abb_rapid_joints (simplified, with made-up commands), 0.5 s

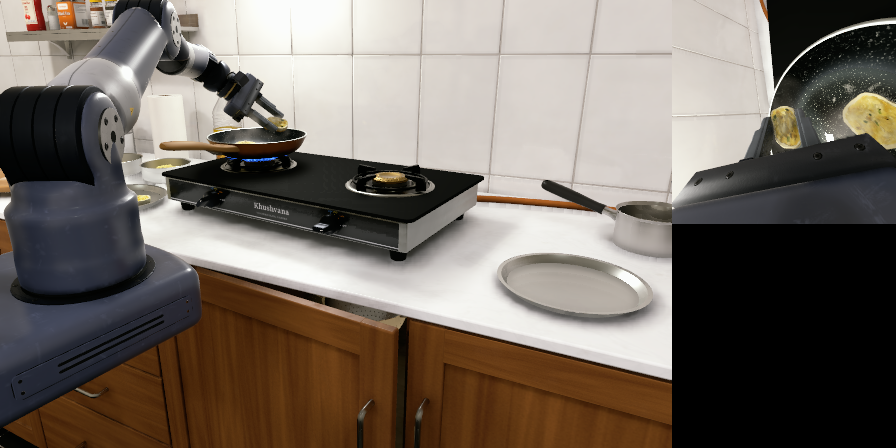R joints -36 75 21 -50 73 -44, 743 296 1061, 61 -47 -64, -77 -18 -61, 34. Torso joints 590. Base. Camera -238 -602 1242, 76 56 -33, 58 -81 -1
MoveAbsJ [-36.2,74.8,21.1,-50.4,73.3,-43.7], v10, fine, tool0;
g_MoveTo 33.8;
Set_torso [590.0];
Set_base [0.0,0.0,0.0];

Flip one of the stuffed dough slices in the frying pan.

MoveAbsJ [-34.3,71.4,25.4,-46.2,67.7,14.2], v40, fine, tool0;
g_MoveTo 33.3;
Set_base [0.0,0.1,0.0];
